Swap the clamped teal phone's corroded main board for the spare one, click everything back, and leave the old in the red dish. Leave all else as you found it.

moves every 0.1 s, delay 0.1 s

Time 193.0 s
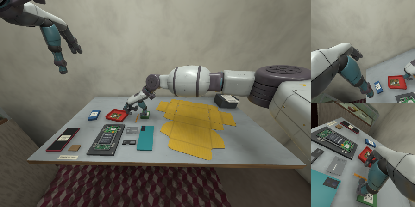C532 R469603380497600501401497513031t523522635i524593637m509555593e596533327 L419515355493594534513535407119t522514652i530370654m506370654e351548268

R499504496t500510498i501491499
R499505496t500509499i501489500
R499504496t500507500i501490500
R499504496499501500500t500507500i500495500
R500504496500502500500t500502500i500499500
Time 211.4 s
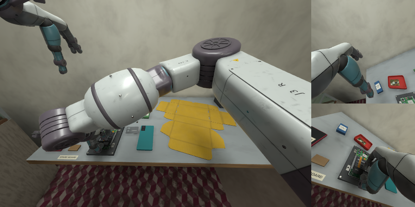C532 R441604328501600502513497599008t524537634i526576636m509556579e542516331 L419515355492594534513535407119t522514652i530370654m506370654e352548269

R501500499
hold
hold
hold
R500503501
R500506500501500500500
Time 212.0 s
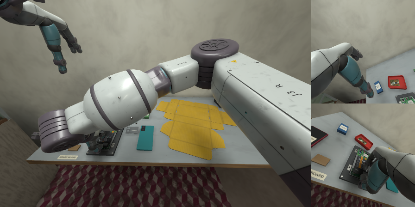C532 R440604327501600503513497599008t524537634i526576636m509556579e542517331 L419515355493594534513535407119t522514652i530370654m506370654e352548269

R501507500
R500505500
R501503500
R501503500
R500502500
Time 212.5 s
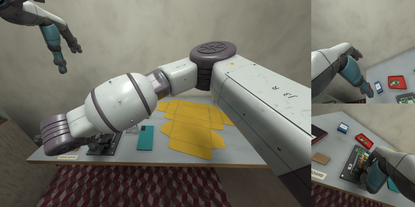C532 R441607327501600503513496599008t524537634i526576636m509556579e541518331 L419515355493594534513535407119t522514652i530370654m506370654e352548269

R499502500
hold
hold
hold
Rt500503499i500498499
Rt499500500i500500501
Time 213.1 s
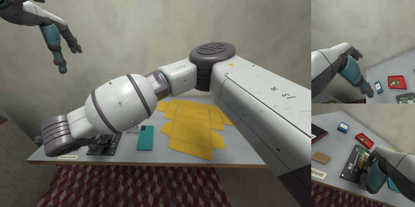C532 R441608327501600503513497599008t524537634i526576636m509556579e541519332 L419515355493594534513535407119t522514652i530370654m506370654e351548269

Rt500499500i500501500
hold
R499500500t501498500i500502499
Rt500496500i499505500m500499505
Rt500497500i499505500m500498509
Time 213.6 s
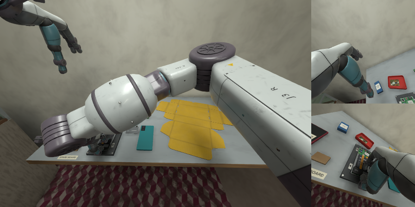C532 R440608327501600503513497599010t524536634i526577635m509556579e541519332 L419515355493594534513535407119t522514652i530370654m506370654e351548269

Rt500499500m500498509
Rt500501500m500500508
Rm500501506
R501497501
R503492502
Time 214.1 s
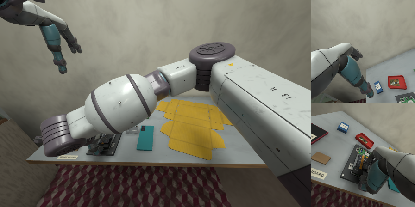C532 R440608327501600503513497599013t524534634i526582636m509554591e541519332 L419515355493594534513535407119t522514652i530370654m506370654e351548269

R508488507
R516489513500499500500e522490500
R526492521499498500500e534490500
R534496528499497500500e545493500
R540499532500496501500e552499499
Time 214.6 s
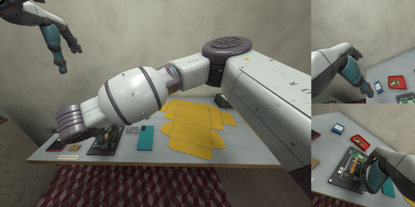C532 R449603334501600503511497599013t524535633i526582636m509554592e550515332 L419515355493594534513535407119t522514652i530370654m506370654e352548269

R542500534500496500500e553499497
R541499534500496500500e553500495
R540500533500497500500e549500493
R537501530500497500500e544501492
R532500526e538501492
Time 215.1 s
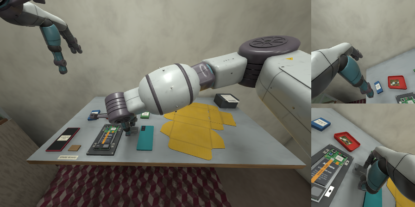C532 R469603351501600503504497600013t524535633i526582636m509554592e576515330 L419515355493594534513535407119t522514652i530370654m506370654e351548269

R521499518500499500500e526501494
R509500508 Le500500500
hold
R499499500
R500502499500500500500
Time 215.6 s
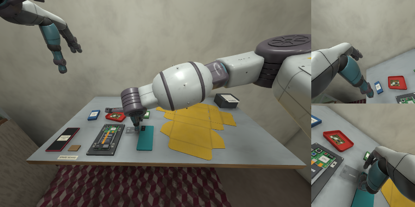C532 R477603357500600502502498600013t524535633i526582636m509554592e587514327 L419515355493594534513535407119t522514652i530370654m506370654e352548269

R499501500t500497500i499503500
R497504500t500493500i499507499
R495506499t500490500i499510499
R494506499500499500500t500491501i499509501
R494505499
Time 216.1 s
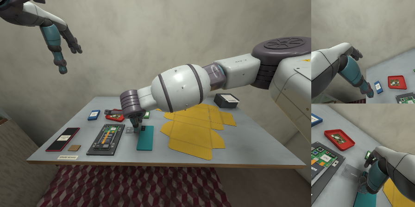C532 R475605357500600502502498600025t524527633i525590635m509554592e586516328 L419515355492594534513535407119t522514652i530370654m506370654e351548269

R495506500500498500500
R495506500
R495506499500498500500
R495506499
R495506499500499500500
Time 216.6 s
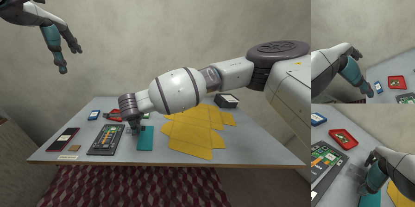C532 R473608357500600502499498600030t524523634i524593637m509554592e584518329 L419515355492594534513535407119t522514652i530370654m506370654e351548269

R496506500500499501500
R496507500500498501500
R497507500
R498508500500499500500
R499508500500499500500
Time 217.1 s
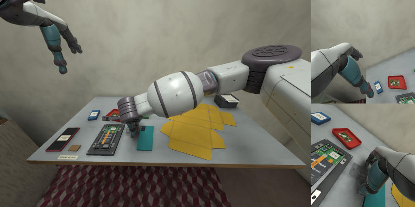C532 R471611357500600502497498600030t524523634i524593637m509554592e582520330 L419515355493594534513535407119t522514652i530370654m506370654e351548269

R500507500
R500505500
hold
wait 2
Rt500503499i500496499
Rt500507499i501493499
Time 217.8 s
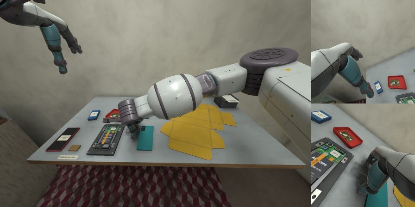C532 R470613357499600503496497600030t524523634i524593636m509554592e582522330 L419515355493594534513535407119t522514652i530370654m506370654e351548269

Rt500510499i501490499
Rt501500500i500499500
Rt501501500i500499500m500500497
Ri500499499m500499496
R500502500t500502500
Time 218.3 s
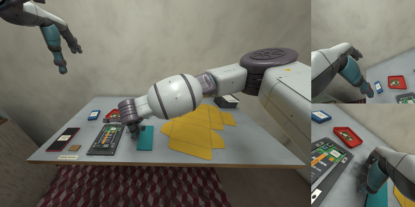C532 R470613357499600502496497600027t524525634i525591635m509555592e582522330 L419515355493594534513535407119t522514652i530370654m506370654e351548269

R500500500m500500496
R500498500
R500496500t500504499i500496499m500500497e500493499
R500490500m500500498
R499482499500501500500
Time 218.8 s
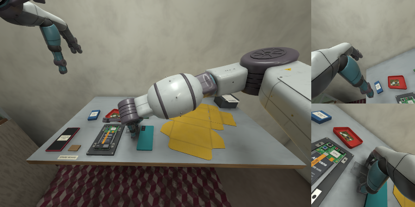C532 R470613356499600502496498600025t524527634i525589635m509554586e582521330 L419515355493594534513535407119t522514652i530370654m506370654e351548269

R491478499500502500500t500503499i500497499
R476477499500502500500e478487502
R462483498500503500500e462490505
R451491497500503500500e448496506
R451500497500503500500e449503506
